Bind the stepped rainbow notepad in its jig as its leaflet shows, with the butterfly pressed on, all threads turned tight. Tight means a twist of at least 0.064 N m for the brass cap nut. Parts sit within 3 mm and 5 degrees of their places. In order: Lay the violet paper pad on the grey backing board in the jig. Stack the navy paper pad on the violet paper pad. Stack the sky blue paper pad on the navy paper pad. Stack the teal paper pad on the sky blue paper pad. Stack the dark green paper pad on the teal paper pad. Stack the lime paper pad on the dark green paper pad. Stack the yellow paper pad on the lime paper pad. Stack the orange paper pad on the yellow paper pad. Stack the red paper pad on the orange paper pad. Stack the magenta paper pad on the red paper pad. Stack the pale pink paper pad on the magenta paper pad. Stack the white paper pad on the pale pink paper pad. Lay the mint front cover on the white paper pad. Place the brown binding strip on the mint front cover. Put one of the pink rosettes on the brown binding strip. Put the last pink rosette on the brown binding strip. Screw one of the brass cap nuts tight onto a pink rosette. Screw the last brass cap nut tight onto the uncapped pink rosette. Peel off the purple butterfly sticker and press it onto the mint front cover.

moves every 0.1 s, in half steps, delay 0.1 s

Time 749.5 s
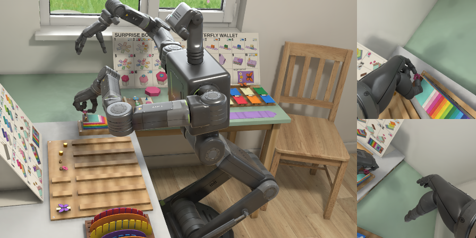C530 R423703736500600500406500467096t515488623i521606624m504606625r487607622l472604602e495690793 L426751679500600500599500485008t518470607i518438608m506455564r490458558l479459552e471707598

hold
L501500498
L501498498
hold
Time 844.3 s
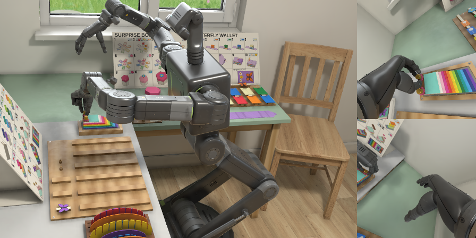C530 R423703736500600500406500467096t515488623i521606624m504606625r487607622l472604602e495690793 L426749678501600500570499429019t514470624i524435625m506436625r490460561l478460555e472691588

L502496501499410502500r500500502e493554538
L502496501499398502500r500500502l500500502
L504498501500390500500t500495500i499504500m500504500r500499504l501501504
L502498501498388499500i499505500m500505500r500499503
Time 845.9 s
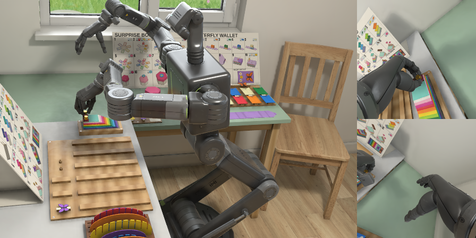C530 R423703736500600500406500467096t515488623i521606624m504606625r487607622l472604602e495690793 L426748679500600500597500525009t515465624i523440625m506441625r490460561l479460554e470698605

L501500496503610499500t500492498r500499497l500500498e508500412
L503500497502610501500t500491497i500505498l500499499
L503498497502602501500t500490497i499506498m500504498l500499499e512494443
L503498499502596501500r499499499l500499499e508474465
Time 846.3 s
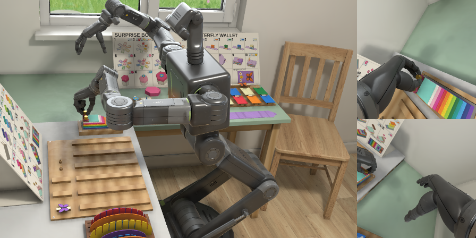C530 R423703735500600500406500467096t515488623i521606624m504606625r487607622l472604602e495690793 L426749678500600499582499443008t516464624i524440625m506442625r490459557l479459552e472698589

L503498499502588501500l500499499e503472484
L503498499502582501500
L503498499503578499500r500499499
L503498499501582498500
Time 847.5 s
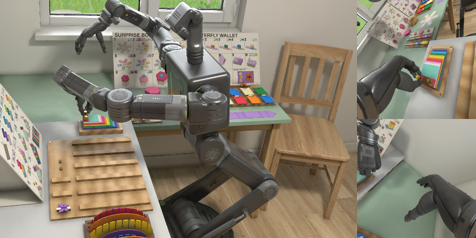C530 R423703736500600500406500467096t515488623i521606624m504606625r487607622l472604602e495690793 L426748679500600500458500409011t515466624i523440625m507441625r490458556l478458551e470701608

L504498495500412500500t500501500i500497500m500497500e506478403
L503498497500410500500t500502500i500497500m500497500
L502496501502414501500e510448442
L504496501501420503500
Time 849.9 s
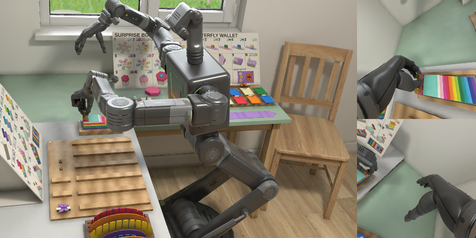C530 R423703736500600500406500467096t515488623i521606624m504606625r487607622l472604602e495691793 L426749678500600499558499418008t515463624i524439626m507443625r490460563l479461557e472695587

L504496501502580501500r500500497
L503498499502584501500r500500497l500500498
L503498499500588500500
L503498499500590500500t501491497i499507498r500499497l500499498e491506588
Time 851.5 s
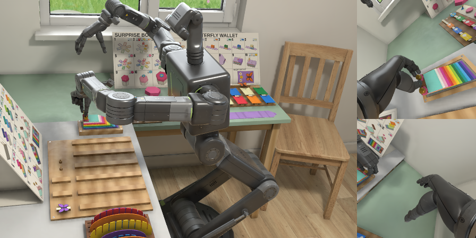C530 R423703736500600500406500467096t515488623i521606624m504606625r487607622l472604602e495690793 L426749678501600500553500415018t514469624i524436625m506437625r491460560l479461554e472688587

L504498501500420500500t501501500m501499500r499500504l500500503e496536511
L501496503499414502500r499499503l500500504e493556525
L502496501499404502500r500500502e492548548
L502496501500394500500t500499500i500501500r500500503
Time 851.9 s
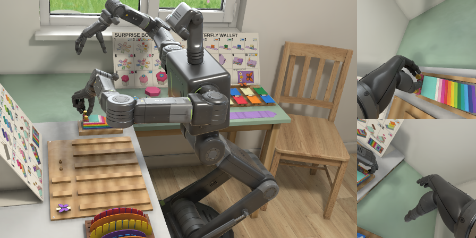C530 R423703736501600500406500467096t515488623i521606624m504606625r487607622l472604602e495690793 L426749678501600500588499453019t515470624i524436625m506436625r490459564l478461558e471697592

L504496501500388500500t500495500i500505500m500504500
L504498501498386499500e491500605
L502498501497418501500t500495500i500505500m500504500
L503498499497462501500t500496500i500505500m500504500
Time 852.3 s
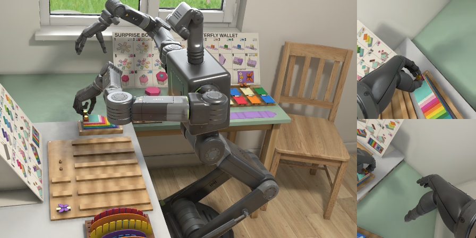C530 R423703736500600500406500467096t515488623i521606624m504606625r487607622l472604602e495691793 L426748679500600501596499528012t515466624i524440626m506439625r490460566l478461559e470698609

Lt500498499i500501499m500501500
Lt501494498i499502499m500502499r500500498l501500499
Lt501489496i499504498m499503498r500500497l501500497
Lt501489496i499505498m499504498
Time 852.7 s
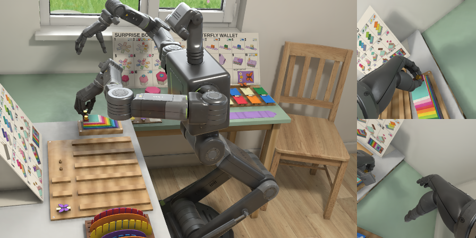C530 R423703735500600500406500467096t515488623i521606624m504606625r487607622l472604602e495691793 L426748679500600501593500536010t515465624i524441625m507440625r490460565l479461559e470698610

Lt501489497i499506498r500500497
L501498496r500500497l501500498
Lt500491498l501499498
Lt500493498i499504499m500502499r500500497l500499498
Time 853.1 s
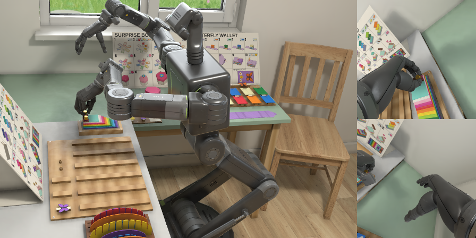C530 R423703736500600500406500467096t515488623i521606624m504606625r487607622l472604602e495691793 L426748679500600500593500536008t515464624i524441625m506441624r490460562l479461556e470698610

Lt500492497i499505499m500503499l500500498
Lt500491497r500499497l500500498
Lt500490497i499506498l500499498
Lr500499498l500499498
L501498498500502500500r500499498
L501500498500518500500l500499499
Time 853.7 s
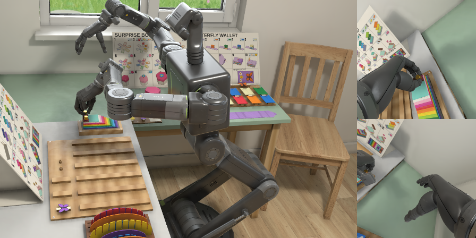C530 R423703736500600500406500467096t515488623i521606624m504606625r487607622l472604602e495691793 L426748679500600500593500536008t515465624i524441625m506441624r490459557l479459552e470698610

L501500496500558500500
L502500494500594500500r499499499e505496419
L502500494500612500500
L501500496502612501500
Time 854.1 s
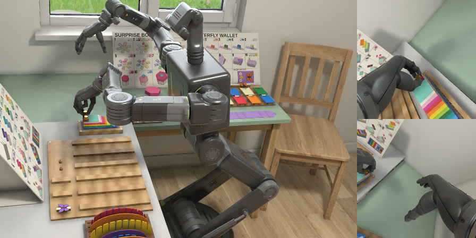C530 R423703735500600500406500467096t515488623i521606624m504606625r487607622l472604602e495690793 L426749679501600499598499480008t515464624i524441625m506441624r490458556l478458551e471698596

L501500496502604501500e510496440
L501500496502596501500e506472464
L501498498502588501500e505470480
L501498498502582501500
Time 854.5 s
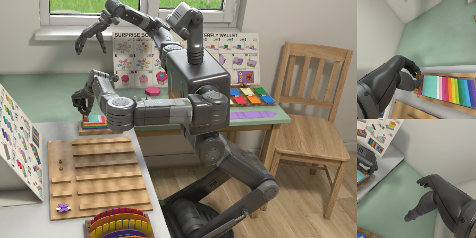C530 R423703736500600500406500467096t515488623i521606624m504606625r487607622l472604602e495690793 L426749678500600499561499421008t515464624i524440625m506441625r490458556l478458551e472694587

L501500498502578501500
L501500498503582499500
L501500498501586498500
L501500498500590500500
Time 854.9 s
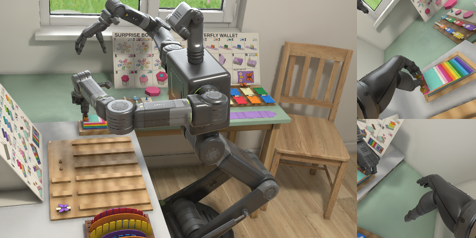C530 R423703736500600500406500467096t515488623i521606624m504606625r487607622l472604602e495690793 L426749678500600499499499400008t515463624i524440625m506441625r490458556l478458551e472702592

L500500500502590501500t500492497i498508497m501504498r500499500e488506589
L502500501500588500500i498507498e490480607
L503498499500564500500t500497499i499503499m500502499
L503496499500524500500t501500500i500499500m499500500r500501500
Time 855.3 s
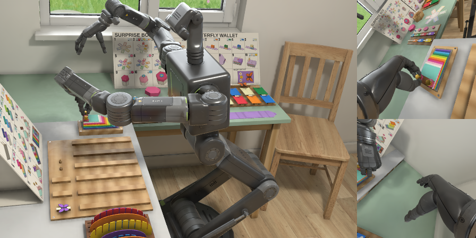C530 R423703736500600500406500467096t515488623i521606624m504606625r487607622l472604602e495690793 L425749678500600500452500412008t515464624i524441625m506441624r490457556l478458551e470700610

L503498497500476500500t501500500i501498500m499499500
L503498497500434500500t500501500i500498500m500498500e501498418
L503498497500414500500t500502500i500497500m500497500
L504496499502412501500t500504500i500496500m500496500e508462418
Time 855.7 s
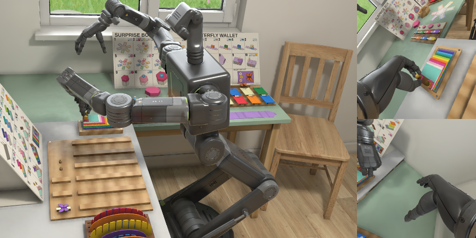C530 R423703735500600500406500467096t515488623i521606624m504606625r487607622l472604602e495690793 L425749678501600499485499401013t515465624i524438625m506438625r490458556l478458551e471700598

L504494501502412501500t500503500
L504496499502418501500i500498500m500499500e508448460
L506498500502424501500t500502500i499500500r500500503l501502502e505466479
L506498500500426500500t500502500r500501504l501503503e503480492
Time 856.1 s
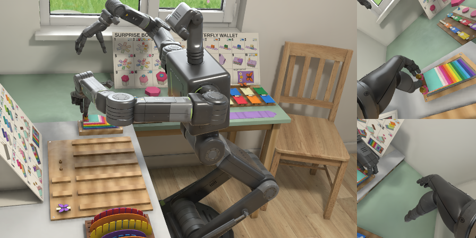C530 R423703736500600500406500467096t515488623i521606624m504606625r487607622l472604602e495690793 L426749678500600500549500413018t515469624i524435625m506436625r490458558l479459552e472690587

L504496501500424500500i500501500r500501507l500501504e499506504
L502496501500418500500t500502500l500501503e497536516
L502498501500412500500r500500504e494558530
L502498501500402500500m501500501r500500502l500500502
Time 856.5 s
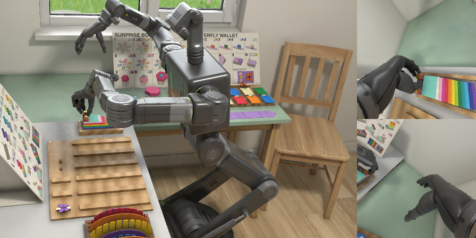C530 R423703736500600500406500467096t515488623i521606624m504606625r487607622l472604602e495690793 L426749678501600500590499456020t515471624i524435625m506436625r490459564l478461556e472696590

L502498501500392500500t500499501i500502500m501501501r500500503l501500504
L501496503499388502500t500496500i500505500m501504500
L504498501498392499500i500505500m500505500
L504498499498428499500t500495500i500505500m500506500l500500501
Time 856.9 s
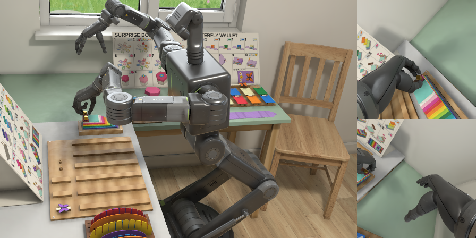C530 R423703736500600500406500467096t515488623i521606624m504606625r487607622l472604602e495690793 L426748679500600501595500530013t515468624i524440626m507440625r490459566l479461560e470698606

L503498497498478499500t500496500i500505500m500505500
L503500497498538499500t500496500m500500499
L503500497498584499500t501497499i499502499m500502499r500500499e504492429
L504500495500608500500t501493497i498503498m499504498r500500497l500500498
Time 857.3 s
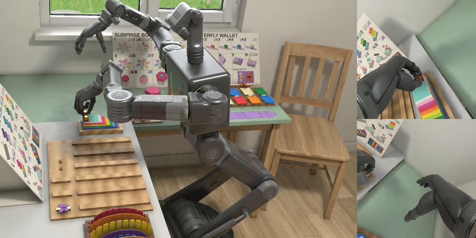C530 R423703735500600500406500467096t515488623i521606624m504606625r487607622l472604602e495690793 L426749679500600500600500496010t516466625i524441626m507441625r490459566l479461560e470698602

L501500496500612500500t501490496i498506497m499506497l501500497
L501500496500606500500m500505498r500500497e512498436
L503500497502598501500t499492497r500500497l501499497e506468458
L503498497503590499500r500500497e504464476
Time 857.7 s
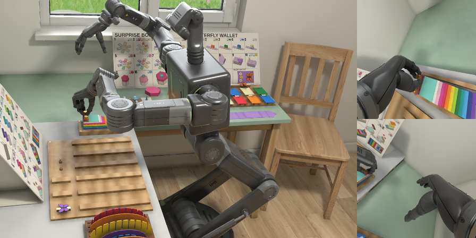C530 R423703736500600500406500467096t515488623i521606624m504606625r487607622l472604602e495690793 L426749678500600499576500435008t516464623i524440625m506442625r490459563l479461557e472696588

L501498496503582499500r500500497l500500498
L501498498502580501500r500500497l500500498
L503498499500580500500
L503498499500584500500i499508498r500499497l500499498
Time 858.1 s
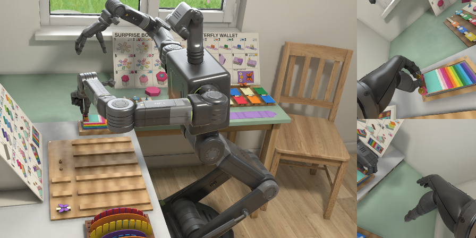C530 R423703736500600500406500467096t515488623i521606624m504606625r487607622l472604602e495690793 L426749678500600499520499402008t515464623i524441625m507442625r490460559l479460554e472699589

L503498499501586498500
L503498499501590498500
L503500499500590500500t500492498r500499498l500499498e490486602
L503500499502572501500t500496499i499503499m500503499r500499499l500500499
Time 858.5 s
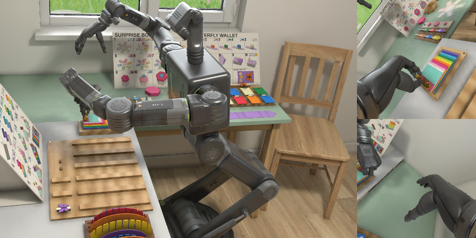C530 R423703736500600500406500467096t515488623i521606624m504606625r487607622l472604602e495690793 L426749679501600500465500406008t514465623i524442625m507442625r490459557l478459552e470702605

L501496496t501500500i500499500m500501500r500500501l500500501
L502496494499492502500t501500500i500498500m500499500r500501501
L502498494497446501500t501501500i500498500m500498500e501496430
L503498497500416500500t501502500i500497500m500498500
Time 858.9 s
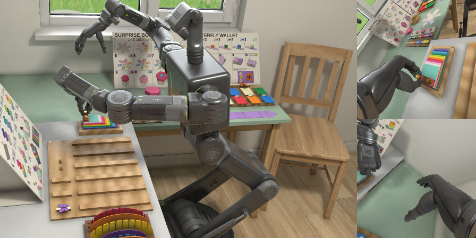C530 R423703735500600500406500467096t515488623i521606624m504606625r487607622l472604602e495690793 L425749678500600499473500404012t515466624i525439626m507439626r490459558l478459553e470701604

L503496497500408500500t500503500i500497500m500498499e508470410
L504496499502410501500t500502500i500497500e509446431
L504496501502414501500t500500499m500499499
L504496499502420501500t500499500e508456471
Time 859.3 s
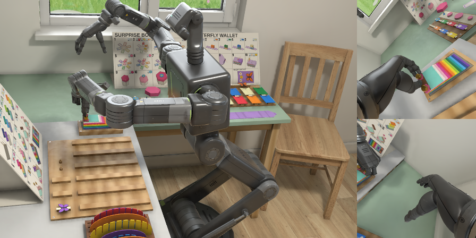C530 R423703735500600500406500467096t515488623i521606624m504606625r487607622l472604602e495690793 L426749678501600499528499404016t515468623i525436626m507437625r490459558l478459553e472691589

L504498499502424501500t500500501i500499500m500498500r500500501l500501501e503488486
L504498499502426501500t500502501r500501504l500500502e499518497
L504496501500420500500i499500500l500500502e496542511
L502496501499414502500t500502500r500501503l500500502e495556528
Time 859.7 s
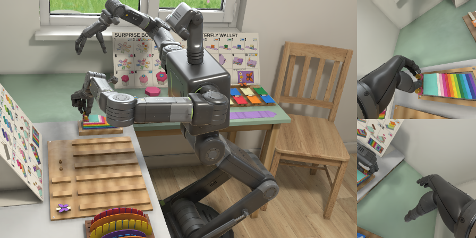C530 R423703735500600500406500467096t515488623i521606624m504606625r487607622l472604602e495691793 L426749678501600500575499433019t515469624i524435626m507436625r490460561l478460555e472694587

L503496503499404502500r500500502
L503496503500396500500t500498500i500504499m500502500r500500505l501501505
L501496503500390500500t500496500i500506499m500504500l501501504
L502498501498396499500i500506500m500504500
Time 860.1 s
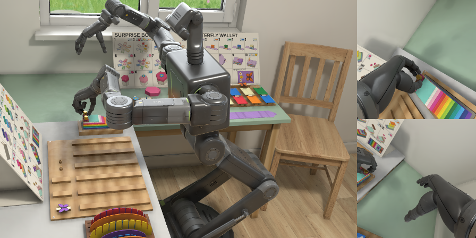C530 R423703736500600500406500467096t515488623i521606624m504606625r487607622l472604602e495690793 L426749678501600501600499501015t515468624i524439625m507437625r491460565l479461559e470699600

L504498499497434501500t500496500m500504500
Lt501501500m500504500
Lt501500500m500502500
Lt501496499i499504499r500500499
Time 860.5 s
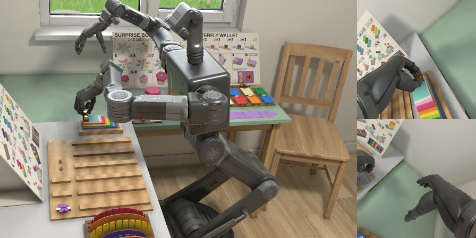C530 R423703736500600500406500467096t515488623i521606624m504606625r487607622l472604602e495690793 L426749679500600500596500529012t515468624i524441626m507441625r490460566l479461559e470700608

Lt501491498i499506498m499502499r500500497l500500498
Lt501488497i499507498m499503498
L502498501500504500500t501490497i499507497r500500497l501500497
L502498501500526500500t501489497i498508498m500504499r500500497
